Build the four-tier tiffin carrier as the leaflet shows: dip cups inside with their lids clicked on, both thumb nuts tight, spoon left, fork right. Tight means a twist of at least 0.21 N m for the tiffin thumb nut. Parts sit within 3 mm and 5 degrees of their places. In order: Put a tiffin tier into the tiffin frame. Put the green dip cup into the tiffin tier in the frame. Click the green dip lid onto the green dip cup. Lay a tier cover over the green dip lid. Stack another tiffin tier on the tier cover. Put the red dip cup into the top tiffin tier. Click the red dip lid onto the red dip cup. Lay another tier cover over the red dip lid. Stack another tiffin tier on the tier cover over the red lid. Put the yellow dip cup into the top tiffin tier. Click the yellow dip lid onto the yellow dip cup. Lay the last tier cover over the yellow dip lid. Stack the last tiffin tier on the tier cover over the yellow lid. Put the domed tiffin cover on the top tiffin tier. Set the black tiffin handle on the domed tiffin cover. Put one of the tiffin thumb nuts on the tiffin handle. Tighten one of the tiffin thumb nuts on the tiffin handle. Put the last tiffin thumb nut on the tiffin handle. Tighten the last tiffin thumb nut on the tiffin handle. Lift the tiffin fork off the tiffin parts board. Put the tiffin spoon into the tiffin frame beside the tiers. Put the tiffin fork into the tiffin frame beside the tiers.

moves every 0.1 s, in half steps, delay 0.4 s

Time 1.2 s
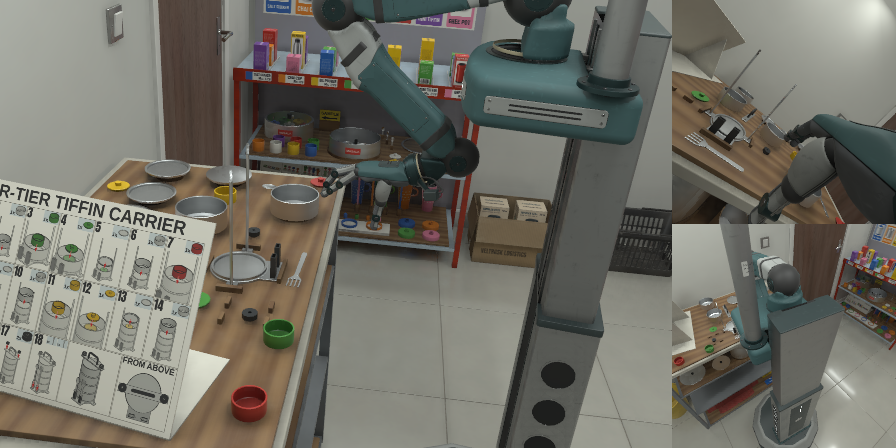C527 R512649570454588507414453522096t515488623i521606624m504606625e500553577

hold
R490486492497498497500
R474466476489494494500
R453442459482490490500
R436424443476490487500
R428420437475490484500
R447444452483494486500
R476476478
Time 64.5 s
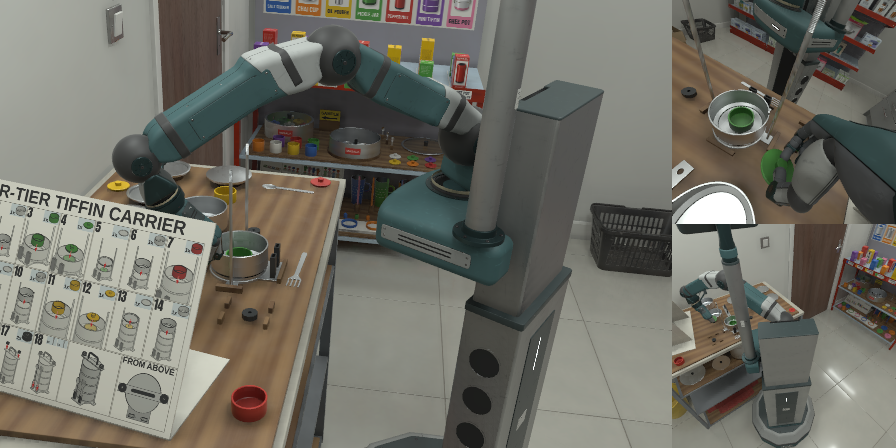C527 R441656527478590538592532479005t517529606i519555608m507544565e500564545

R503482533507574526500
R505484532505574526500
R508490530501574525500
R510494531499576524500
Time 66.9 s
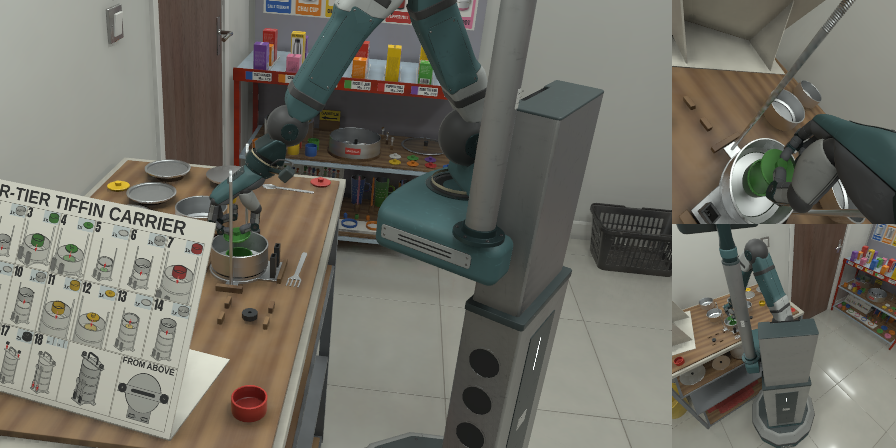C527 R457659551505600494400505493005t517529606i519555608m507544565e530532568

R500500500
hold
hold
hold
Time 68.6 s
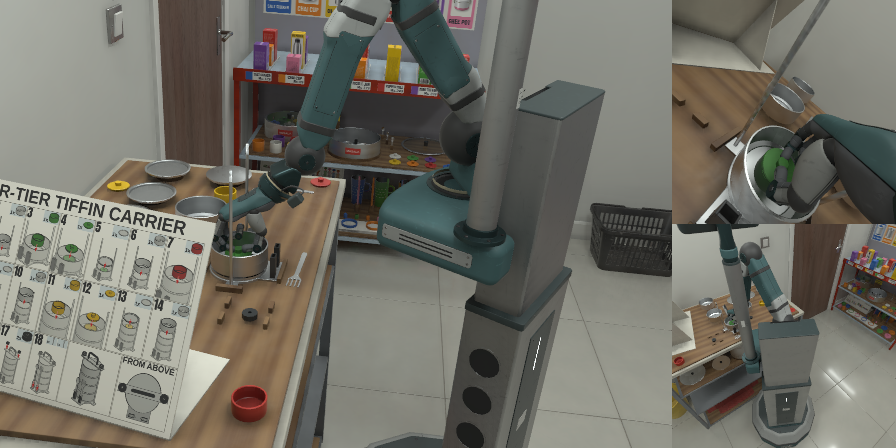C527 R457669551495599488400495499005t517530604i519556607m507544565e520537567

R500492500
R500492500
hold
hold
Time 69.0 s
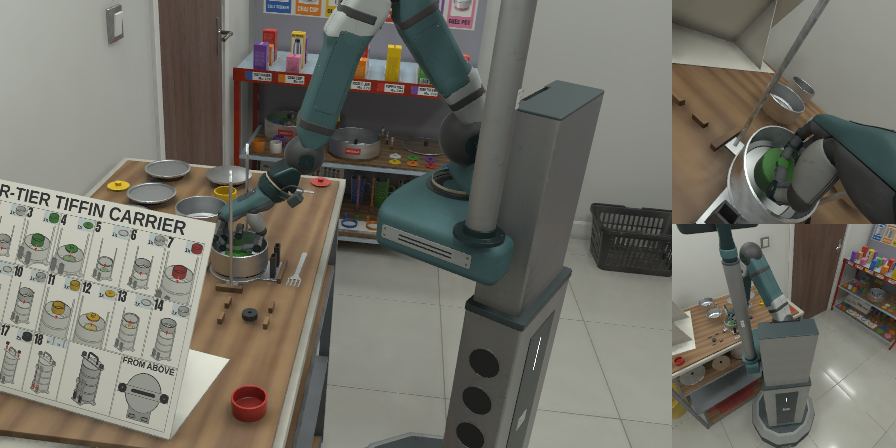C527 R457669551495599488400495499005t517530605i519555608m507544565e521537567

hold
hold
hold
hold
R502504502
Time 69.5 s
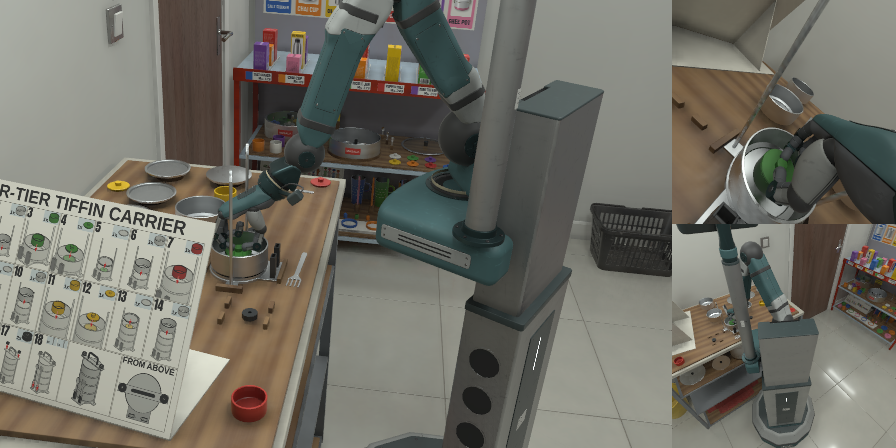C527 R457668551495599488400495499005t517529606i519555608m507544565e522536567

R502508502i500497499m500501499
Ri500499500m500500499
Rt500499500i500501500m500499500
Rt500496501i500503499m500499501
Rt500494501i500505499m500500501
Rt499493502i499511500m500500504
R500502500t499494501i499508500m500500506
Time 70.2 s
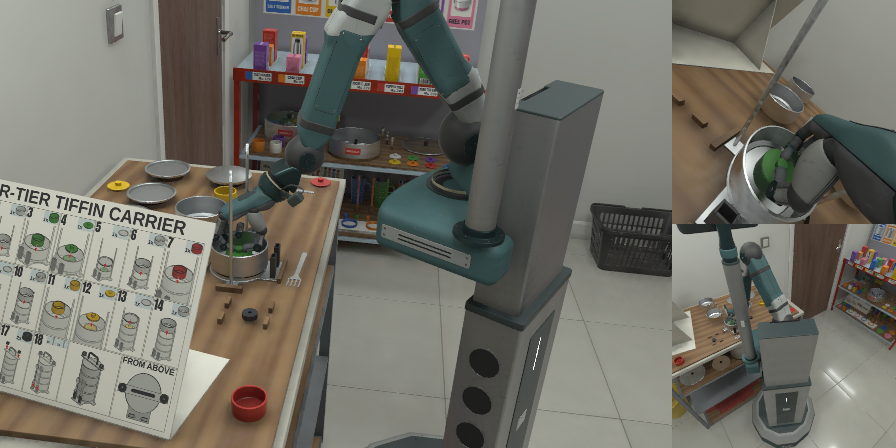C527 R457668551495599488400495499006t517529606i519556608m507544564e521537567

Rt499495501m500500506
R502502500t500502501m499500506
R504494501t500501500i500499500m499500503
R508482502t500503499i500497499m500500499
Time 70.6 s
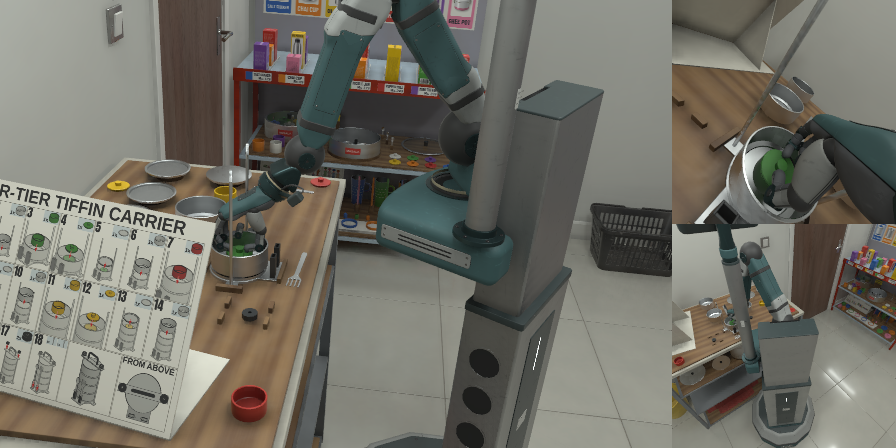C527 R457668551495599488400495499015t517524606i518565608m507543568e521537567

R506464499t500502499m500500497
R504452499m500500497
R500450500t500502501i499503501m500500502
R500456500m500500502
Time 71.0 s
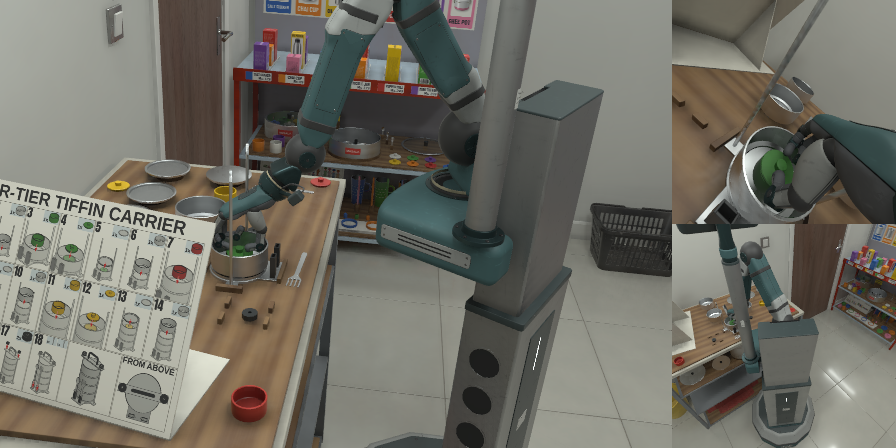C527 R458667551495599488400495499014t517525606i518565607m506543573e522536567

R500474500m500500502
R500490500m500500502
hold
hold
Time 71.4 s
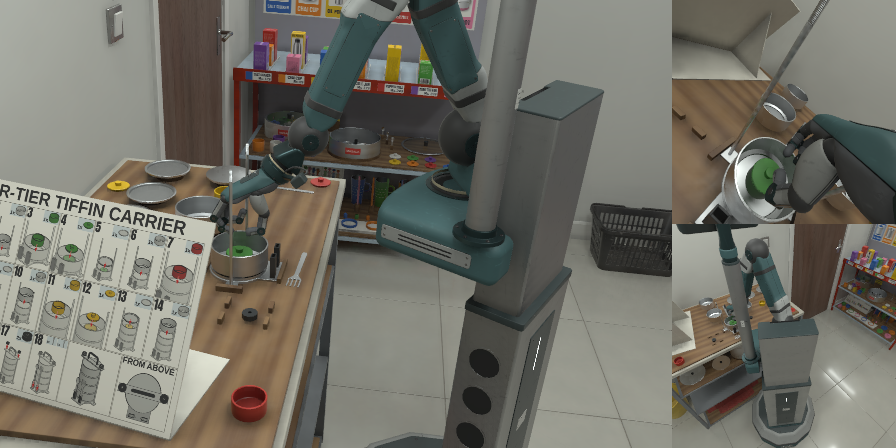C527 R458657551495599488400495499012t517528606i517565607m506543572e533531569

hold
Rt501495505i499507503m500502504
Rt501479514i499526508m499511522
Rt500457513i500544507m497546540
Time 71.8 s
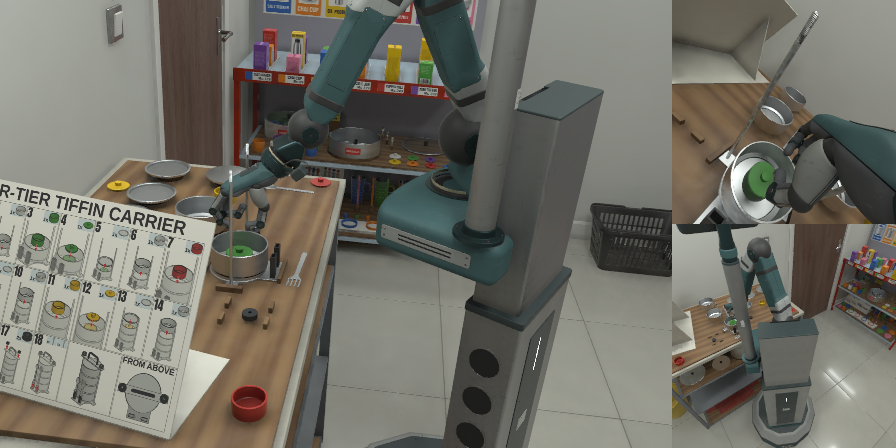C527 R458656551495599488400495499012t517528606i517566608m506543574e534530569

Rt496445498i504553496m498577531
Rt497458489i504532494m499576511
Rt498477487i504515494
Rt500491492i502508496
Rt500496496m500505497
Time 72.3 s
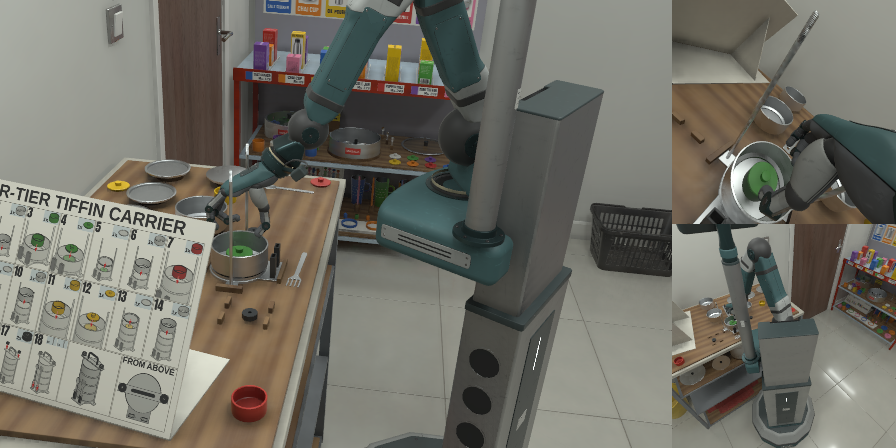C527 R458656551495599488400495499069t518499622i516600617m505566608e534530569

R500496500502498498500t500501501i500499502m500495505
R500472500507492495500t500511509i500489509m500489510
R502446498512484490500t500512510i500488510m500488510
R504426499521472486500t500512508i500488509m500487509
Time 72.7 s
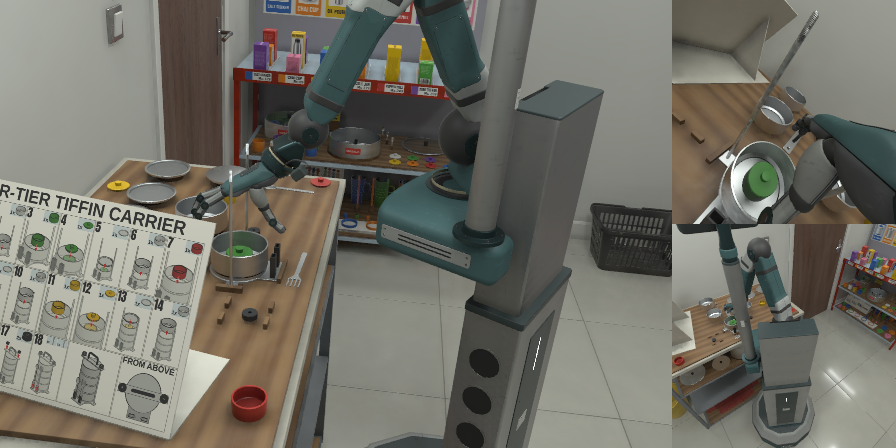C527 R458656551495599488400495499096t515465608i521628608m504629609e534530569

R502418498529462482500i500487508m500487508
R496414501534450477500t500504502i500486507m500487506
R493414505538442475500t500503501i500487505m500487503
R488424510536436475500t500504502i500488503m500488501
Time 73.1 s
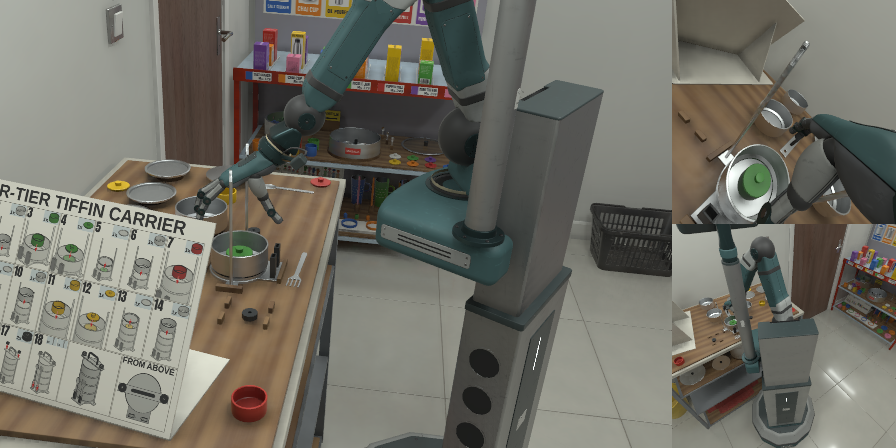C527 R459649551500600494400500491096t515474616i521619617m504619618e539528570

R483438515534432475500t500508504m500487500
R473454521531430478500t500508504i500487500m500487500
R464470525529428482500t500511504i500488500m500487500
R456490532526428483500t500511502i500489500m500488500
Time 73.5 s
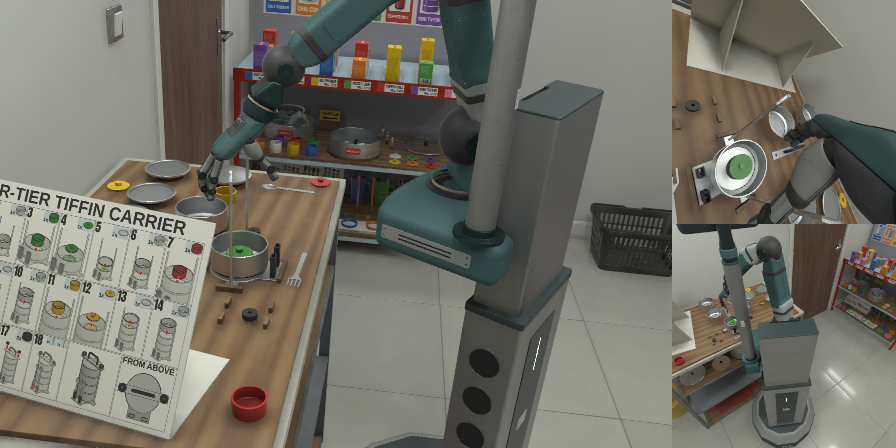C527 R458630554513596525414524454096t515481619i521601625m504601625e548526571

R449508538523426487500t500505501i500488500m500488500
R440530542521424490500t499495499i500488500m500488500
R435548545520424494500i500488500m500488500
R432566549517424496500i500488500m500489500
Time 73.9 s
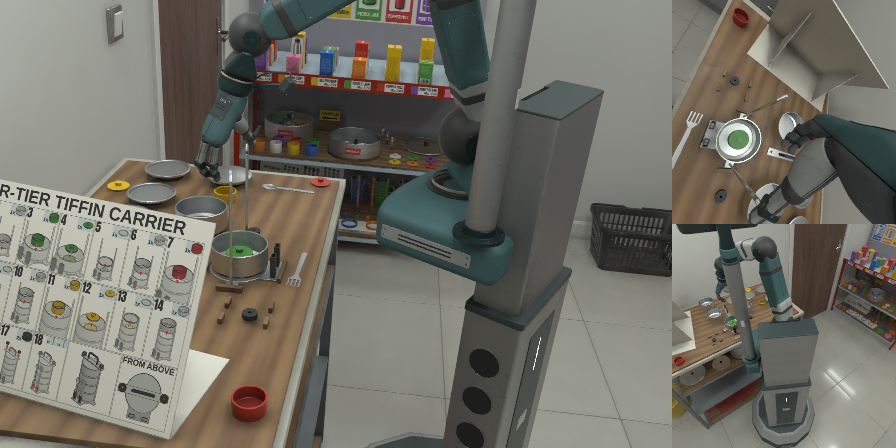C527 R453622558508587548446544429083t516490624i521588625m504587625e542527570

R428580550517422497500i500488500m500489500
R426590548516422499500t500509502i500499500m500501500
R429594546514426501500t500513503i500501499m500503500
R436592541512432501500t500509501i500496500m500496500
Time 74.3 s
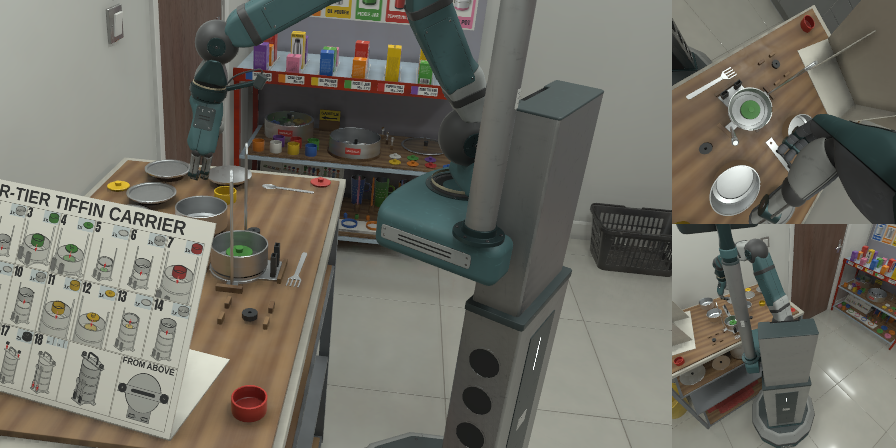C527 R439629567484580558491558419070t515488623i521574625m504572625e529533569

R445584535512440501500t500512500i500495500m500495500
R455572527510448502500t500510499
R462562523508454502500t500511500i500497500m500497500
R467552520506462501500t500512500m500498500
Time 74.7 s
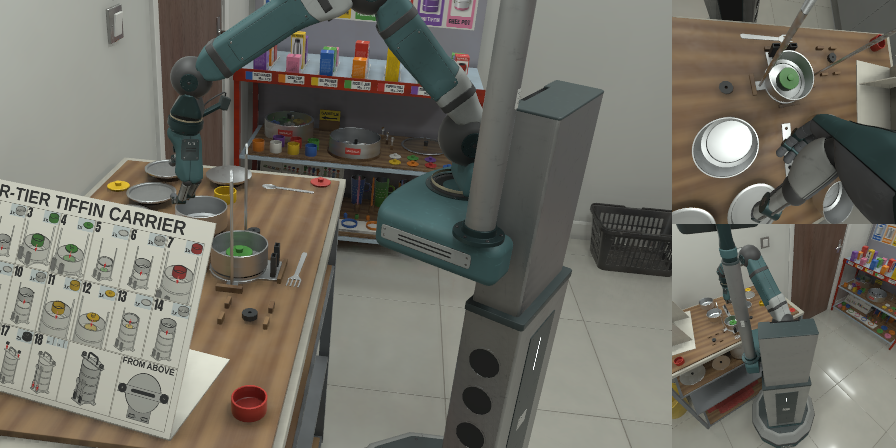C527 R421650577453574548537566435056t515497625i521568625m504569625e509546572

R474542515506470501500t500514500
R486524509502484500500t500514500
R497506503502494500500t500514500
Rt500513500
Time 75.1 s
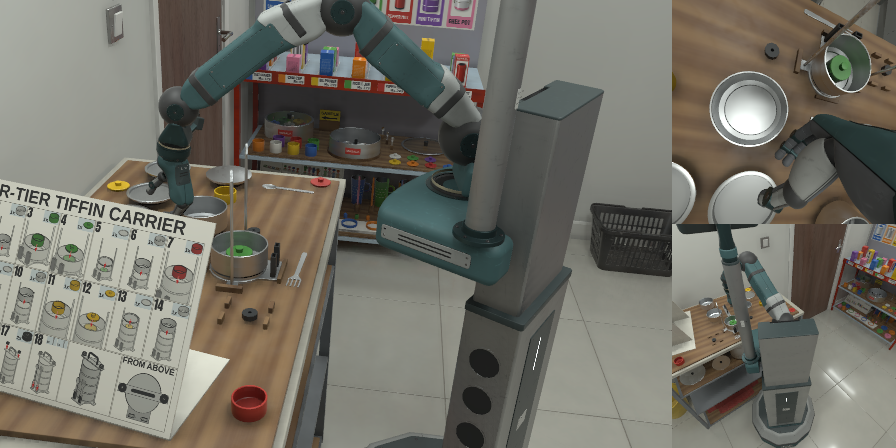C527 R412663581439571534556570455038t515510624i521563626m504563625e499555574

Rt501503499i500498499m500499499
R500500500t500504500i501500500m500500501
Rt500503499i500498499m500499500
Rt500507499i500497499m500498500
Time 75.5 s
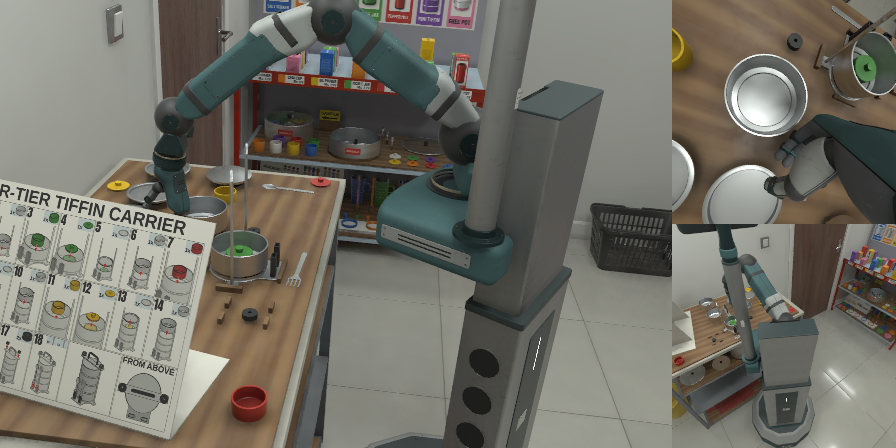C527 R411666582436571530559570460021t515526625i521562626m504562625e498558575

R500500500500500500500t500501500i499500500m500500499
Rt500503500i500499500m500499500
Rt500499501i500503501m500501500
hold
Rm500501500
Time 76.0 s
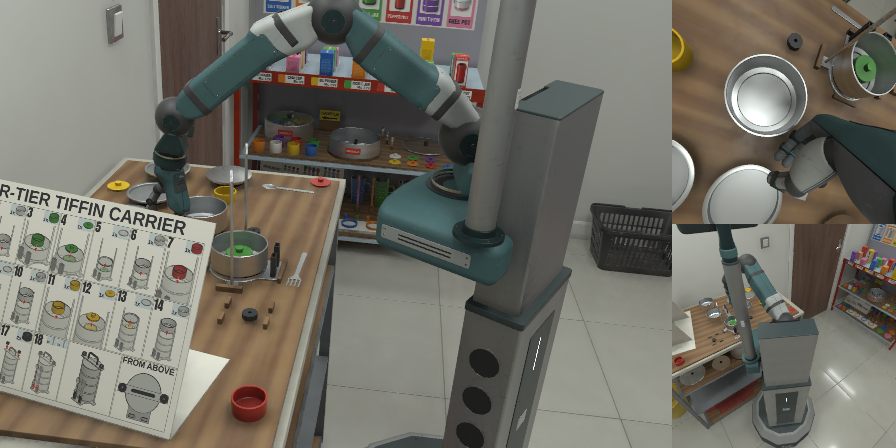C527 R411666582436571530559570460015t515531624i521560625m504561625e498558575

R500502502
R489514506500502500500
R479526512
R477526511500502500500
R482518508
R491510504
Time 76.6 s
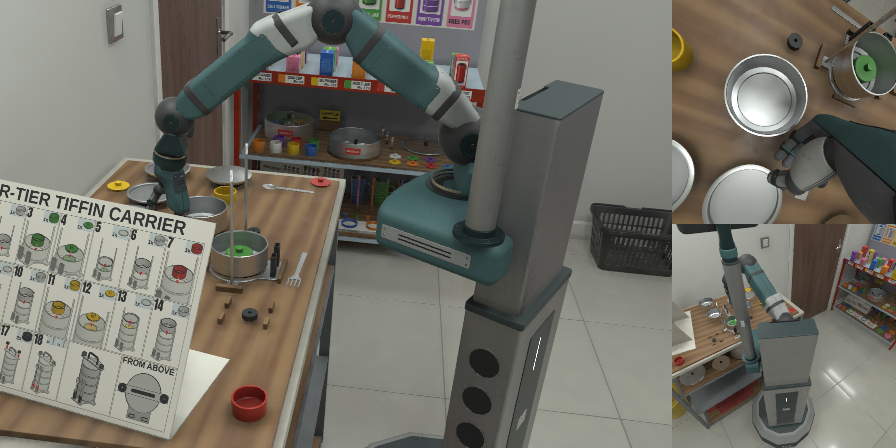C527 R410666582436571530559570460015t515532624i521562625m504562625e498558575

hold
Rm500502501
Rt500506500i500495500m500497501
hold
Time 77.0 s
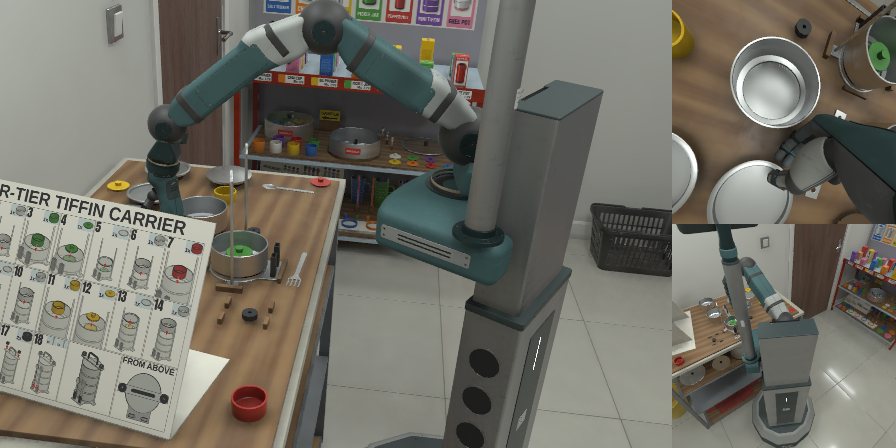C527 R406671584437571531558570459015t515531625i521562625m504561625e494563575

Ri500495500m500496501
Rt500505500i500495500m500495500
Rt500501500i500495500m500495500
Ri500494500m500494500
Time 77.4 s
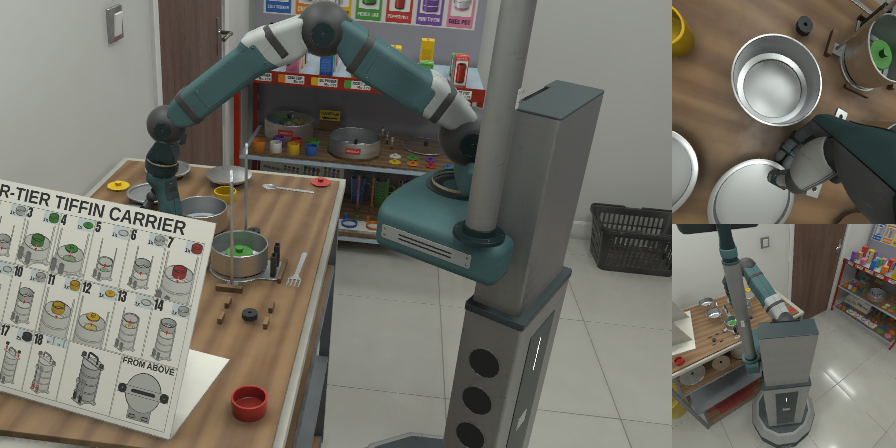C527 R406671584437571531558570459008t515535625i521559626m504558625e493564576

Rt500505498i500498499m500499499
Rt501512496i500496497m500498498
Rt502518494i500493496m500497497
Rt501512496i500494497m500497498
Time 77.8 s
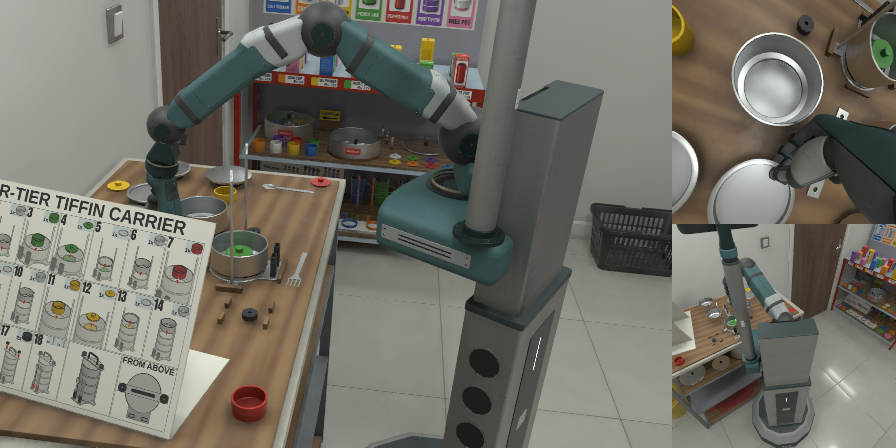C527 R406671585437571531558570459003t515536625i521554626m504554626e493564576

hold
hold
R500492500i499494498
R502484500
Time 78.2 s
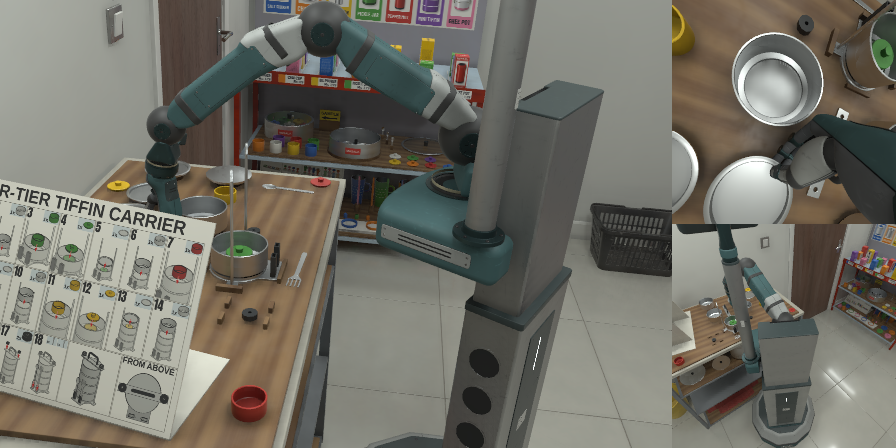C527 R406671585437571531558570459000t515540624i522554625m504554625e493564576

R505472497500498502500
R512462490501494504500
R523450478503486507500
R538446465503478507500
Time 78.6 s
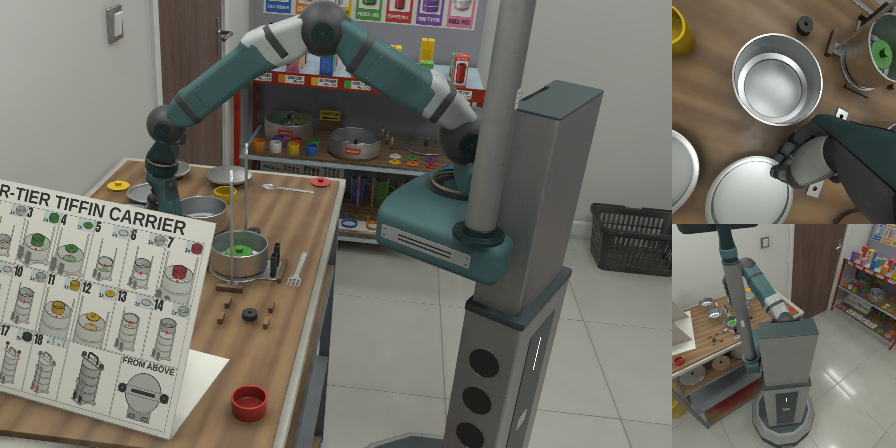C527 R406670585437571531558570459000t515539624i521554625m504554625e494564576

R552442450503472507500
R560442439503470503500t501511496i499492497m501496498
R566444432504470499500t501513496i499491497m501495498
R572452434504472493500t502514495i499490496
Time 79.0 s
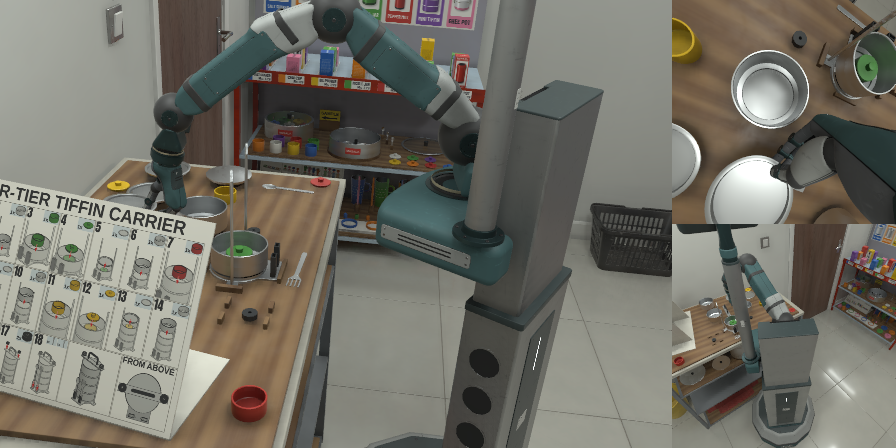C527 R409662581432568527559573464000t515540624i521554625m504554625e498557575

R579462437503474488500
R586472443503478484500
R594484451503482484500
R601496460503486484500
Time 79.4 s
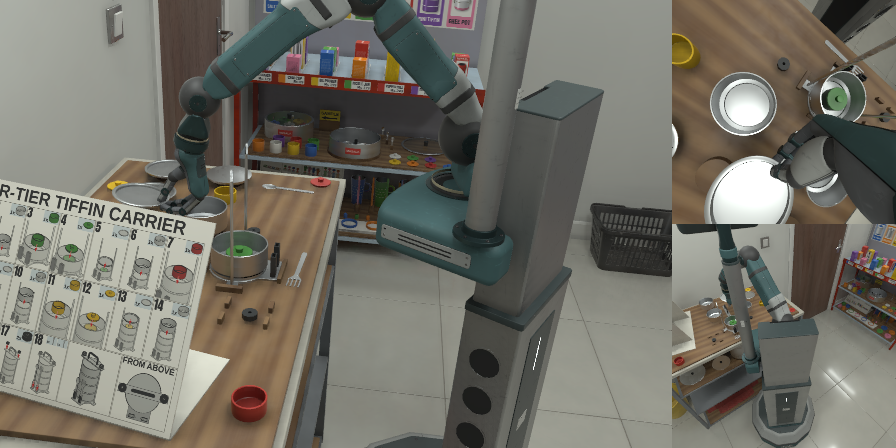C527 R422651568427567514563574479000t515540624i521554625m504554625e511544570

R605508469503486486500
R605516476503488488500
R602522483502488492500
R597524488501490494500
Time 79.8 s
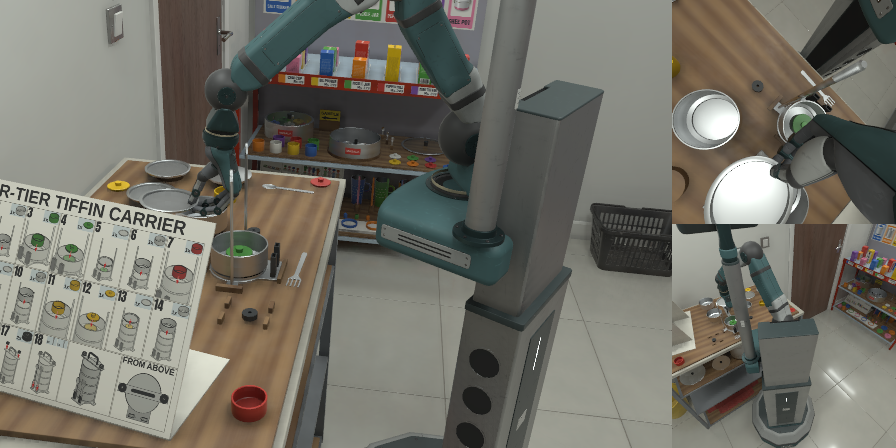C527 R443646556433574504573567491000t515540624i521553625m505554625e526534566

R584524491501490496500
R571522493500492498500
R560520497500492498500
R550516496500492498500t501510497i500494498m500496498
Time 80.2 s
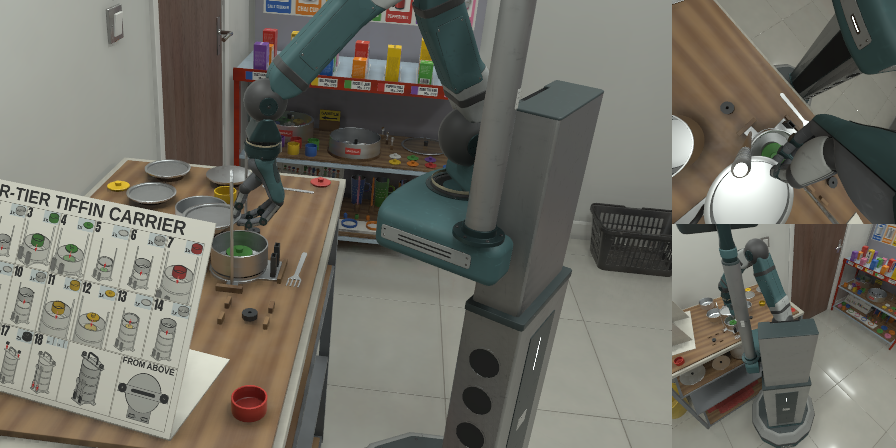C527 R464650552437577500577563499000t515540624i521553625m505554625e536530566

R531510498
hold
hold
hold
